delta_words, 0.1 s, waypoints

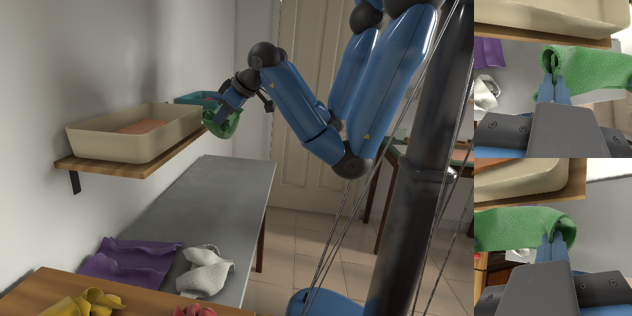R -3 171 970, -64 74 -21, 0 27 96, 5. L -46 171 779, -48 74 47, 42 -27 87, 5. Base. Camera 577, 1 35 94, 100 -2 0

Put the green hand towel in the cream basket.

R left 9 up 37 near 8 tipaway 1 tipleft 2 close 5 L left 9 up 37 near 8 tipleft 2 close 5 B500501500
